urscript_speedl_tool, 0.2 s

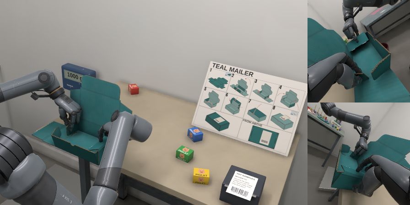R -139 742 1025, -24 94 23, -57 -33 75, 22, tips 15 22 123, 26 77 125, 6 44 69, -13 41 61. L -306 762 1160, 3 100 -7, -94 5 34, 0, tips 12 -39 122, 24 -49 124, 6 -45 63, -14 -42 56. Base. Camera 801, 2 48 88, 100 -5 0

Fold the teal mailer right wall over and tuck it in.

speedl(in_tool([0.013, -0.010, -0.013, 0.31, 0.04, 0.44]), a=5) # right
rq_move(189) # right
set_thumb([0.002, -0.023, 0.000]) # right
set_index([0.001, 0.021, -0.004]) # right
set_middle([0.000, 0.000, 0.000]) # right
set_ring([0.000, 0.000, 0.000]) # right
speedl(in_tool([0.000, 0.000, 0.000, 0.00, 0.00, 0.00]), a=5) # left
rq_move(255) # left
set_thumb([0.000, 0.000, 0.000]) # left
set_index([0.000, 0.000, 0.000]) # left
set_middle([0.000, 0.000, 0.000]) # left
set_ring([0.000, 0.000, 0.000]) # left
set_base([0.000, 0.000, 0.00])
